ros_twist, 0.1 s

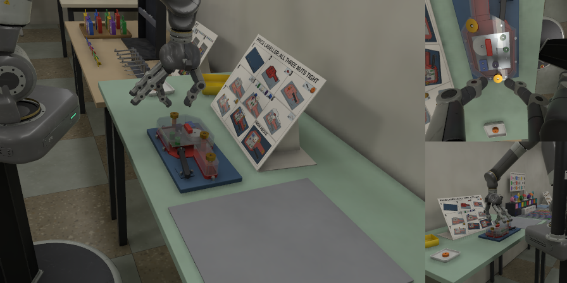R 427 222 988, 0 0 -100, -93 -36 0, 35, tips 0 -30 175, 30 125 157, 0 28 178, -30 125 157. Base. Camera 607 -769 1450, -6 86 -51, 99 12 9

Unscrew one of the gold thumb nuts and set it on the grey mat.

twist: {linear: {x: -0.007, y: 0.008, z: -0.013}, angular: {x: 0.01, y: 0.01, z: -0.15}}
gripper: {position: 0.035}
thumb: {thumb_x: 0.000, thumb_y: 0.000, thumb_z: 0.000}
index: {index_x: 0.000, index_y: 0.000, index_z: 0.000}
middle: {middle_x: 0.000, middle_y: 0.000, middle_z: 0.000}
ring: {ring_x: 0.000, ring_y: 0.000, ring_z: 0.000}
cmd_vel: {linear: {x: 0.000, y: 0.000}, angular: {z: 0.00}}
